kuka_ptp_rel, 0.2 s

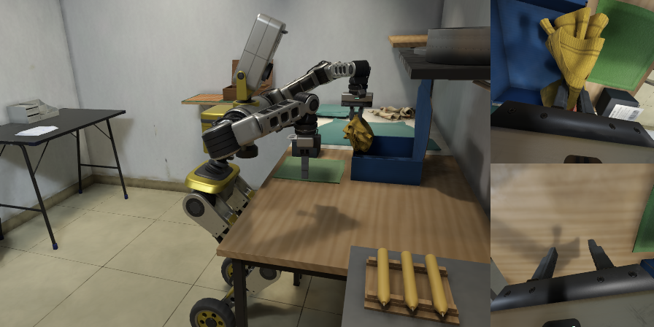R joints 123 72 -101 126 -70 101 -135, 324 -280 882, 0 0 -100, -17 99 0, 59. L joints 119 29 -97 89 115 -97 -30, 445 110 936, 0 0 -100, -100 0 0, 15. Torso joints 221. Base. Camera 523 -1365 1307, -32 88 -34, 94 33 -4

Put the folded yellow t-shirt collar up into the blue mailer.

R: PTP_REL {A1 -0.17, A2 -0.20, A3 -0.11, A4 -0.28, A5 -0.09, A6 -0.09, A7 -0.13}
L: PTP_REL {A1 -0.17, A2 -0.13, A3 -0.08, A4 -0.36, A5 -0.06, A6 0.01, A7 -0.25}
L: GRIP(8.5)
SET_base({forward -2.2, left 0.0, turn_left -0.04})
